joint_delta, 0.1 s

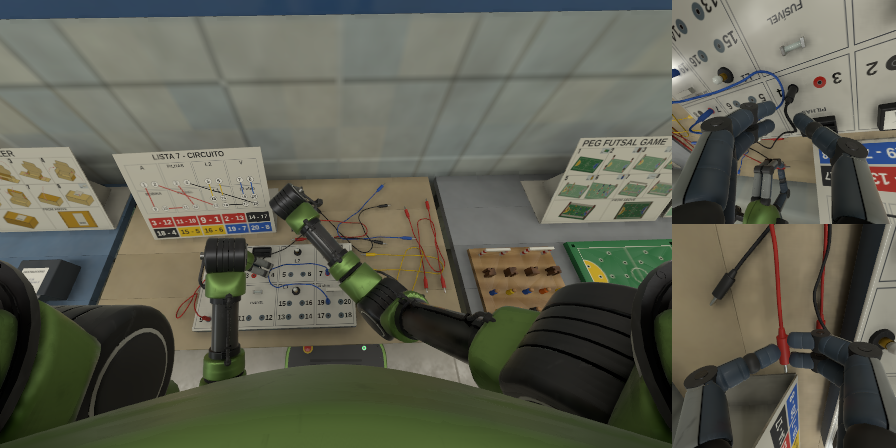R joints -43 19 83 -25 -70 -140, 520 125 49, 0 0 -100, -100 -8 0, 6, tips 0 -12 128, 12 11 130, -12 11 130. L joints 1 -25 139 -20 -92 -115, 339 219 101, 10 -29 -95, 43 87 -23, 19, tips 0 19 146, 12 -17 147, -12 -17 147. Torso joints 637. Base. Head 0 62. Camera 95 1 825, 47 0 -88, 0 -100 0

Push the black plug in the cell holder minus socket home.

R500500502492498509494t500505497i500495498m500495498 L501500503501497504499t500500500i500500500m500500500 B500500500
